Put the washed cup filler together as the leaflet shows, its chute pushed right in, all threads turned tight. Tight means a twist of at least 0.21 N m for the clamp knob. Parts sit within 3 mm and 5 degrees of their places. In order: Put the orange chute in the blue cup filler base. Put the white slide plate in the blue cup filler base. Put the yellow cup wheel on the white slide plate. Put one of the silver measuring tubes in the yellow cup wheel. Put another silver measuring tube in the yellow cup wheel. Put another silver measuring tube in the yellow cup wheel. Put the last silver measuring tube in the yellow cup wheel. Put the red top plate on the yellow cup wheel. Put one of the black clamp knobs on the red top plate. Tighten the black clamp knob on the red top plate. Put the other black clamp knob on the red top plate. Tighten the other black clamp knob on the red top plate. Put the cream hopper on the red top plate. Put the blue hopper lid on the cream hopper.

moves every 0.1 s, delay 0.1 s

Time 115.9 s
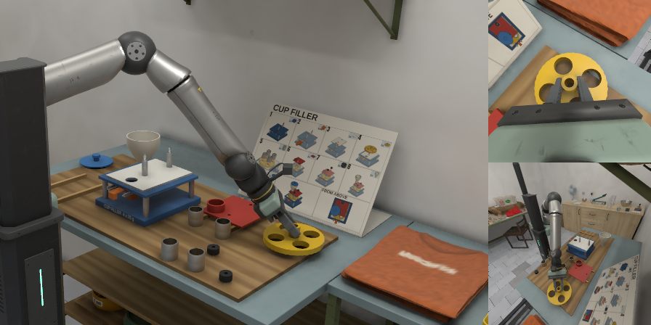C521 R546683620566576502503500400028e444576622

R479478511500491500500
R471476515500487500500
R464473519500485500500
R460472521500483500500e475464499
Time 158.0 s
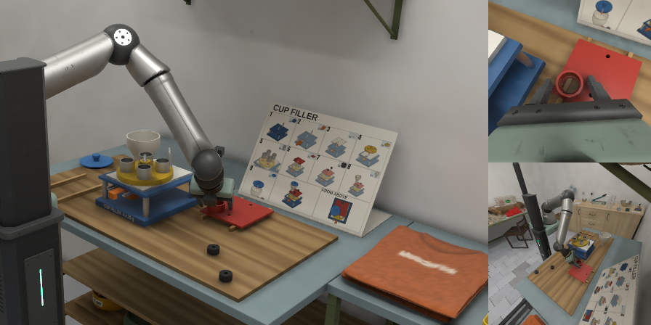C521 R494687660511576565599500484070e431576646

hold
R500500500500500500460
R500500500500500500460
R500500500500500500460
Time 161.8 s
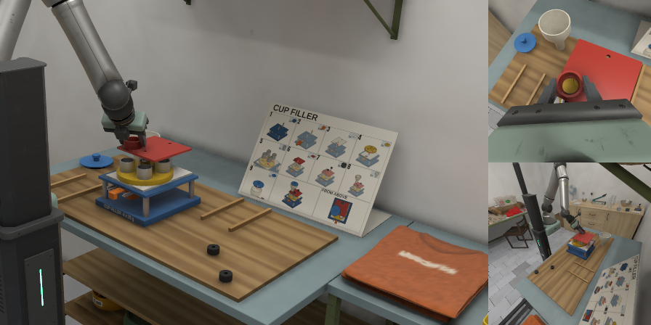C521 R434650676511575565599500484050e380529636

R500504500
R500505500
hold
hold
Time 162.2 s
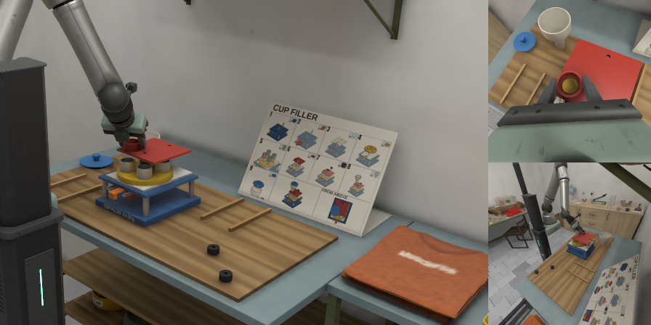C521 R434652676511575565599500484050e381530638

hold
R500503500
R500506500
R500506500
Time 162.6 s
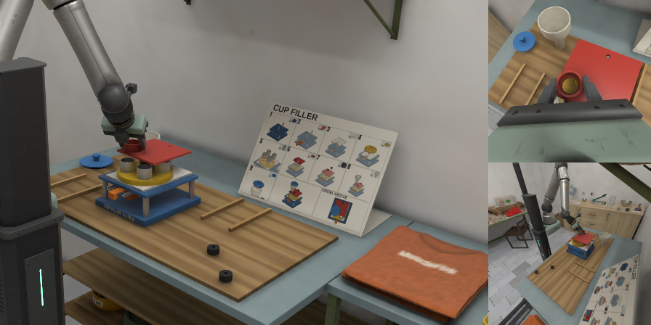C521 R434653676511576565599500484050e381531639

R500505500
R500503500
R500501500500500500510
R500500500500500500508
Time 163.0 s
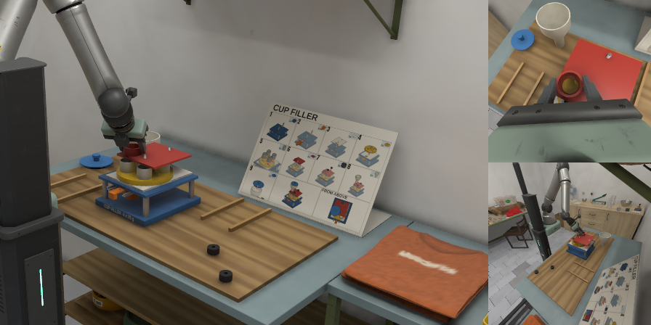C521 R434655676511576565599500484050e382533642

hold
hold
hold
hold
R499490493
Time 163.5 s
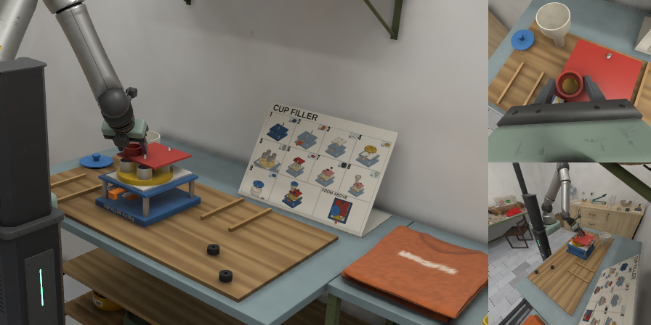C521 R434655676511575565599500484058e382533642

R498480486500501500500
R500477484500504500500
R503481486499508501500
R508488485497514501500
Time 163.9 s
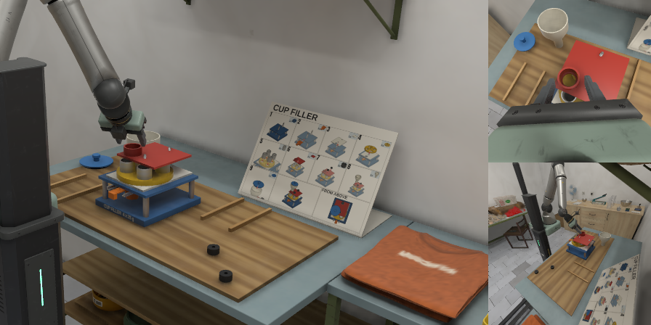C521 R434647671514576564598500479058e379527633

R512494483496520501492
R517500479496525502500
R520504474496528502500
R521505472495529503500
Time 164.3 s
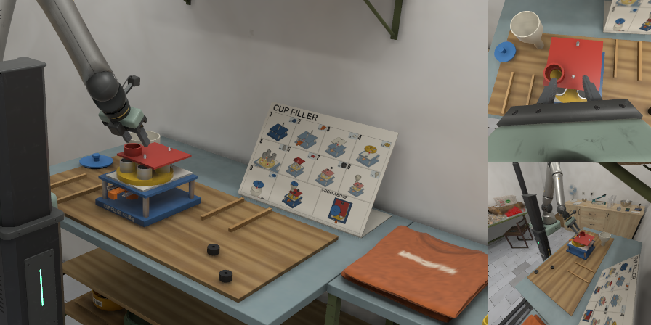C521 R441645662531579552586500449050e374523624

R520506471495530504500
R521507471496530504500
R520507471497530504500
R519507470497530504500
